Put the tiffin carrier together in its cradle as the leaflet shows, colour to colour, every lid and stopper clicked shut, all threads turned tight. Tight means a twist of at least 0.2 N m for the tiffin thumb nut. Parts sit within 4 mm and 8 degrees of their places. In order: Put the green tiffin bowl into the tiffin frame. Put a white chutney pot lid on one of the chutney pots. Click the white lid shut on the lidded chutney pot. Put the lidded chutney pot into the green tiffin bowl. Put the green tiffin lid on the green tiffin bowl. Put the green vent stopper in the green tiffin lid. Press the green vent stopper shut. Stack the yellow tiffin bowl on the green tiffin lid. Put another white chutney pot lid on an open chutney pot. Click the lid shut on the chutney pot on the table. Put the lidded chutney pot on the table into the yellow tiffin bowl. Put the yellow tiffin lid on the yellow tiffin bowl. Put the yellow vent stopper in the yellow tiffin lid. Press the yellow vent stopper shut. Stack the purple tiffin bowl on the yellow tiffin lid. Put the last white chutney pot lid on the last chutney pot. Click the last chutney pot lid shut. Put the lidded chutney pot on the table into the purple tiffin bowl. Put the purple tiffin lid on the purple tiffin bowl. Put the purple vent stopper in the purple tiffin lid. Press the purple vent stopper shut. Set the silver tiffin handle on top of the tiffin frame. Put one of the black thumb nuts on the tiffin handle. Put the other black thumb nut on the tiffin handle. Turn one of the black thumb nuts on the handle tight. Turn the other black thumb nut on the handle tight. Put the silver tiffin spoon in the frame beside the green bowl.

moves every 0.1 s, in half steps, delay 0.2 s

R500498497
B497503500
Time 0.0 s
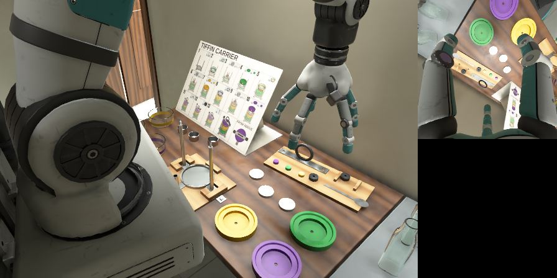C535 R555590387500600500457500591158t500410647i585472647m553573647r447573647l415472647e490463341

B488510500
B478519500
B472525500
B472526500
B477521500
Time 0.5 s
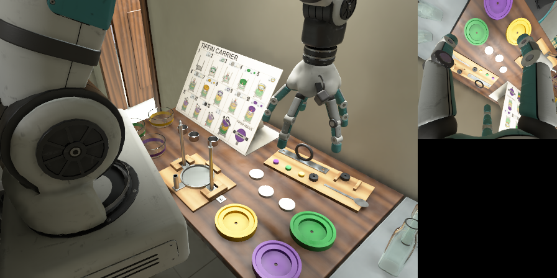C535 R542590390500600500457500591158t500410647i585472647m553573647r447573647l415472647e479463344

B487512500
hold
hold
hold
hold
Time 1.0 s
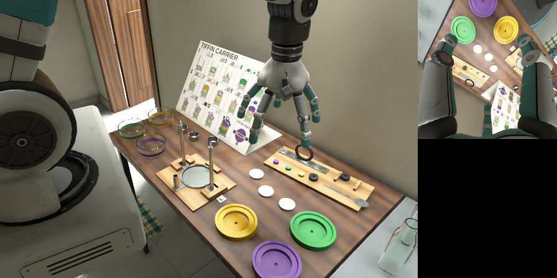C535 R537590392500600500458500591158t500410647i585472647m553573647r447573647l415472647e471463347

hold
hold
hold
hold
R482498506500504500500t500502500i498501500m499499500r501499500l502501500
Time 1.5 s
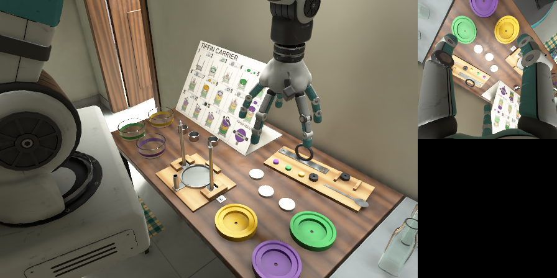C535 R537590393500600500457500591158t500410647i585472647m553573647r447573647l415472647e471463347

R458496517500510500500t500505500i495502500m497496500r503496500l505502500
R432496530500520500500t500508500i492503500m495493500r505493500l508503500
R414496538500530500500t500510500i491503500m494492500r506492500l509503500
R405496544500536500500t500510500i490503500m494491500r506491500l510503500
R402494544502542501500t500508500i490503500m494491500r506491500l510503500
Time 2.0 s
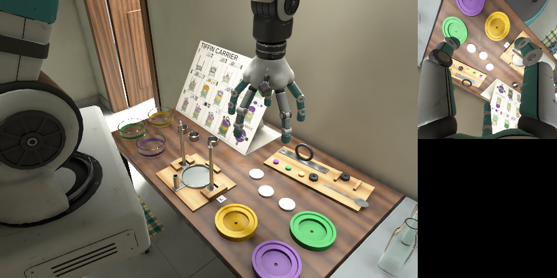C535 R521590400500600499475501597144t500420647i576475647m547565647r453565647l424475647e465461348

R401494546502544501500t500506500i490503500m494491500r506491500l510503500
R401494546503544500500t500505500i490503500m494491500r506491500l510503500
R402496544502540501500t500506500i496501500m498497500r502497500l504501500
R409496542502534501500t500507500i496501500m497497500r503497500l504501500
R428496531502524501500t500501500i499500500m499499500r501499500l501500500
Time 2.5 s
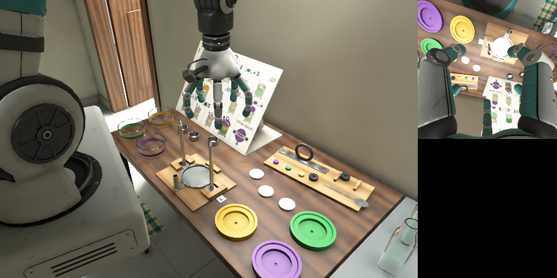C535 R497589412501600500510500599120t500429647i564479647m540554647r460554647l436479647e454459348

R449496521502514501500t500508501i481506499m488484499r512484499l519506499
R474498510t500498500i500500499m500500499r500500499l500500499
Rt500502500i501500500m501501500r499501500l499500500
Rt500501499i507498500m504506500r496506500l493498500
Rr498503500
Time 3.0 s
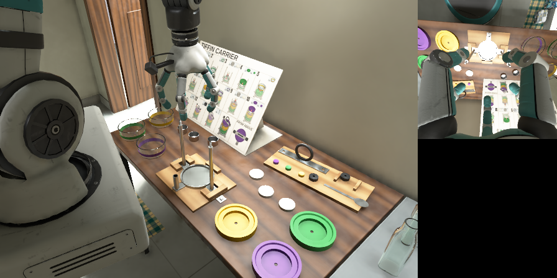C535 R485588418501600500522500597111t500434647i559481647m537550647r463550647l441481647e451459349

hold
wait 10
R500496497
R499496494
hold
R500498497
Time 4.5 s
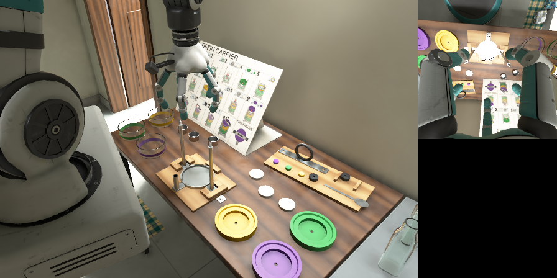C535 R485588417500600500522500598111t500437647i561480647m537551647r462552647l439480647e451458348

hold
R497500500
R486506511
R473514527500496500500
R454522547500492500500
R439530562500488500500
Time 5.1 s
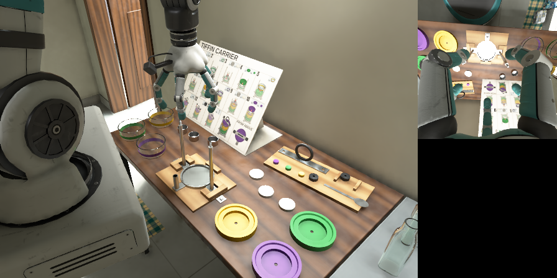C535 R482590421500600500521500598111t500437647i561480647m537551647r462552647l439480647e451459351

R432534568500484500500
R429536571502482501500
R429536571502482501500
R429536571502480501500
R429536574502478501500
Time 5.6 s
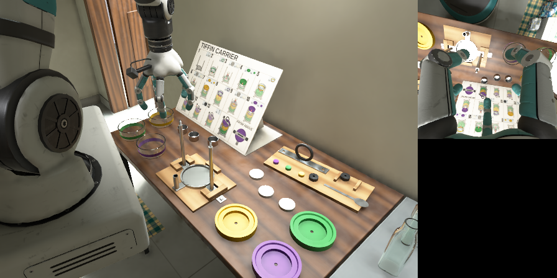C535 R462600442501600499505501600111t500437647i561480647m537551647r462552647l439480647e449466368

R429534574502478501500
R429534571500480500500
R429536571500480500500
R429536574502480501500
R431536572502482501500
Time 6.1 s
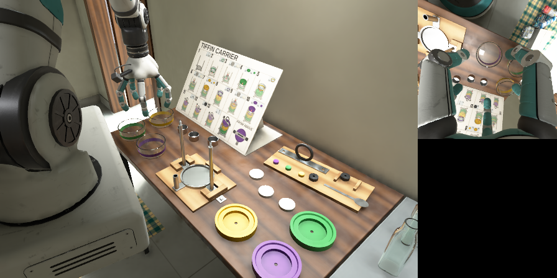C535 R443611463501600499485501599111t500437647i561480647m537551647r462552647l439480647e442478385

R430534570502484501500
R434532565502486501500
R450524552502490501500
R467516535
R483506517503498500500
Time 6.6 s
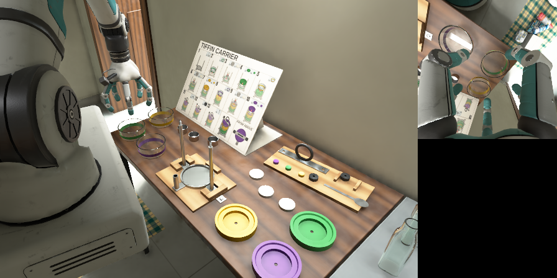C535 R427620480500600499473501596111t500437647i561480647m537551647r462552647l439480647e434494399

R493500502
R500498497502500501500
hold
hold
hold
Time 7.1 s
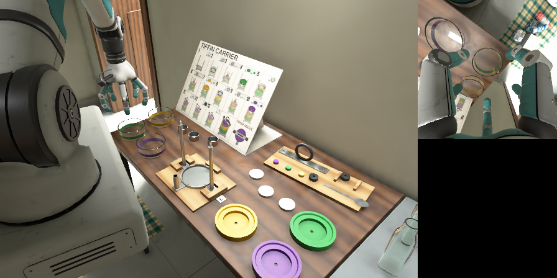C535 R425620481500600499472501596111t500437647i561480647m537551647r462552647l439480647e433496400

R500502497
R500516497e499522502
R500530497e499538502
R500538497e499546502
R500530500e499540502
R500520497e497528503
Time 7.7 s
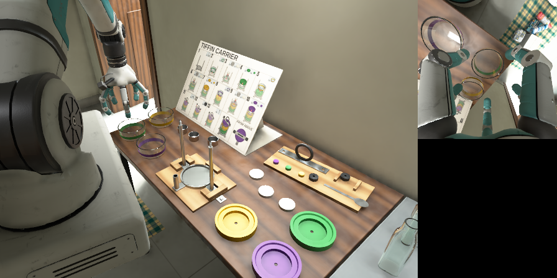C535 R425625481500600499472501596111t500437647i561480647m537551647r462552647l439480647e433502400

R500504497
hold
hold
hold
hold
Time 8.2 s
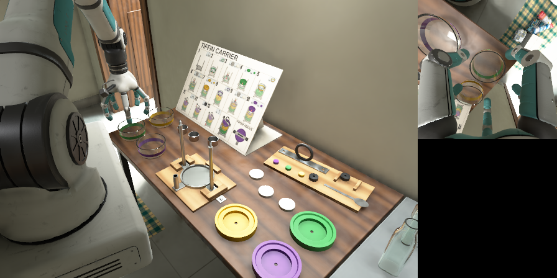C535 R425629481500600500472500596111t500437647i561480647m537551647r462552647l439480647e433505400

R500498503
R502498507500498500500
hold
hold
R500498497
hold
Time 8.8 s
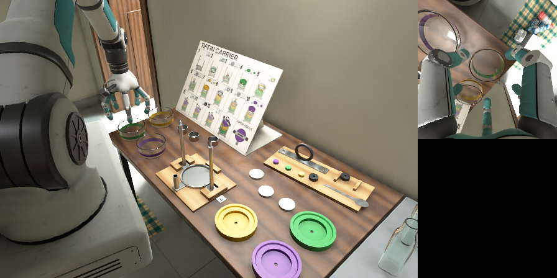C535 R426629483500600499472501596111t500437647i561480647m537551647r462552647l439480647e433506400

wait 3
R501516498
R501536498
R500556497
R498566499503500500500
R500560497
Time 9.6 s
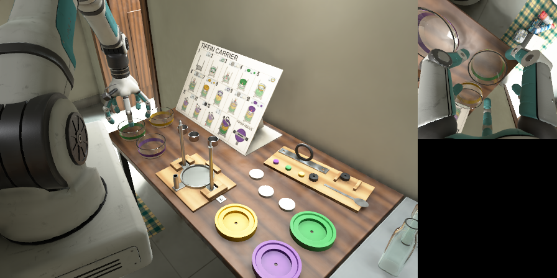C535 R426639483500600499472501596111t500437647i561480647m537551647r462552647l439480647e433510403

R501542498
R501520498
R500506497
hold
hold
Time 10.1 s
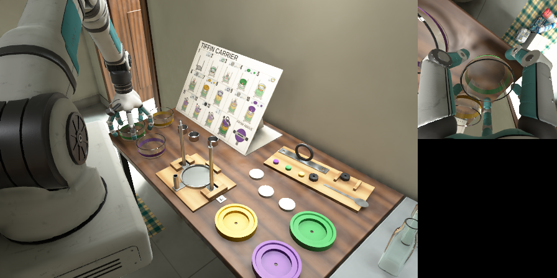C535 R426647483500600500472500596111t500437647i561480647m537551647r462552647l439480647e433516406

Rt500502500i499500500m499499500r501499500l501501500
Rt500505500i495502500m497496500r503496500l505502500
Rt500509500i492503500m495493500r505493500l508503500
Rt500511500i490503500m494491500r506491500l510503500
Rt500511500i489503500m493490500r507490500l511503500
Rt500502500i496501500m498497500r502497500l504501500
Rt500505499i492502499m495493499r505494499l508502499
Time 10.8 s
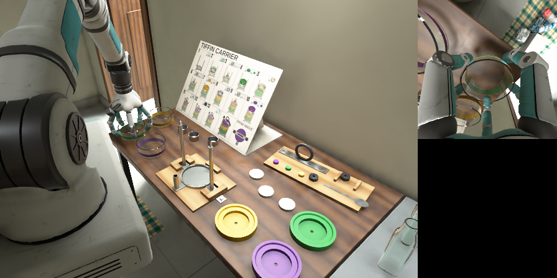C535 R426647483500600500472500596092t500446647i552483647m532544647r468544647l448483647e432516406

Rt500510498i485505497m491487497r509488497l515505497
Rt500513497i482506496m489484496r511485496l518506496
hold
hold
Rl516505497
hold
R498494499
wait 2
R501496498
hold
R500494497
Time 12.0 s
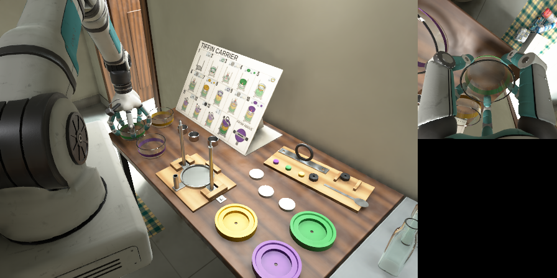C535 R426647483500600500472500596090t500447646i551484646m531543646r469543646l450484646e432516406

R500478497
R500456497
R500430497500504500500
R500408497500506500500
R503394497500508500500
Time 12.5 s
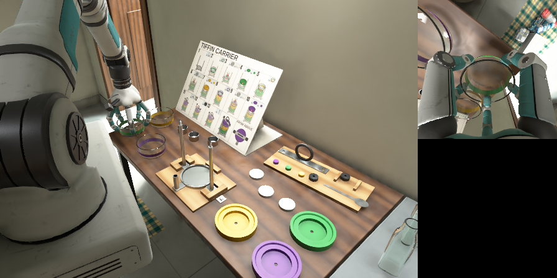C535 R426636483500600500473500596090t500447646i551484646m531543646r469543646l450484646e433511403

R506394492500510500500
R516398480500514500500
R531406466498516499500
R547424448498516499500
R560444436499516502500
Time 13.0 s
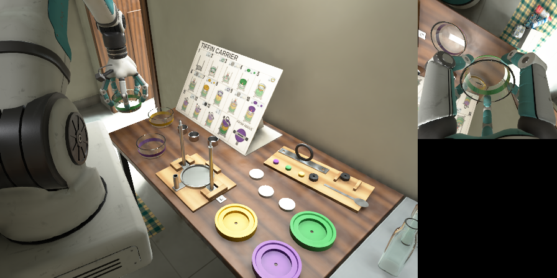C535 R431609478501600500485500599090t500447646i551484646m531543646r469543646l450484646e435494392

R567462428499518502500
R572474425500520500500
R572482425498518499500
R572482422498518499500
R572482422500518500500
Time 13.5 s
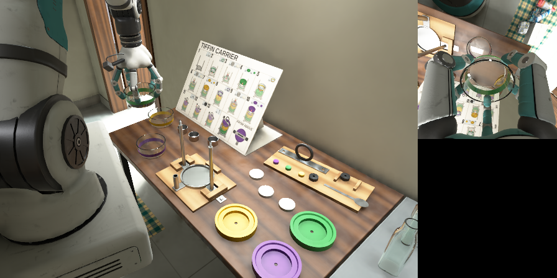C535 R447602460500600500500500600090t500447646i551484646m531543646r469543646l450484646e443480376

R572480422500518500500
R570482423498518499500
R570482423498518499500i483504497
R572482422498516499500
R572482422498514499500
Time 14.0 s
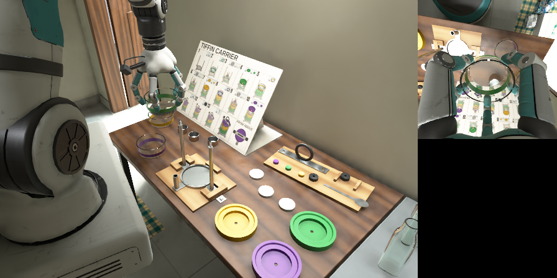C535 R469597437500600500519500598090t500447646i551484646m531543646r469543646l450484646e448471361

R569486425498512499500
R564492431500510500500
R549504447500508500500
R531510466
R514508483498502499500
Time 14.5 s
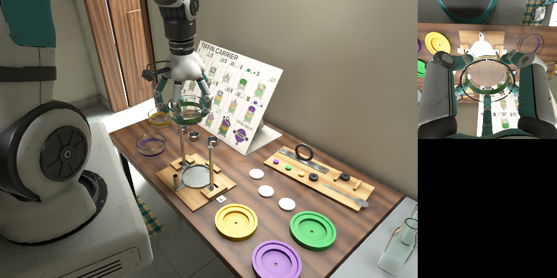C535 R484596421499600501528500596090t500447646i550483646m531543646r469543646l450484646e451468349

hold
hold
hold
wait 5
R500498497
hold
